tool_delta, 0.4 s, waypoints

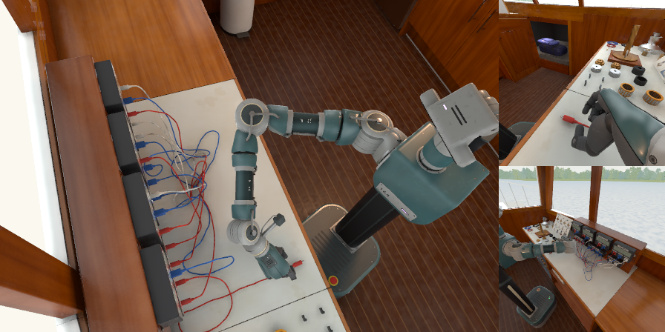R 217 1122 248, 49 85 21, 44 -3 -90, 12, tips 18 28 106, 17 66 107, 7 44 74, -10 40 66, -21 39 59. Base. Camera 1985, 7 89 46, 100 -8 0

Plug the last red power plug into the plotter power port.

R512512526498499501501t500500500i500500500m499500501r500500499l500500500 B500500500
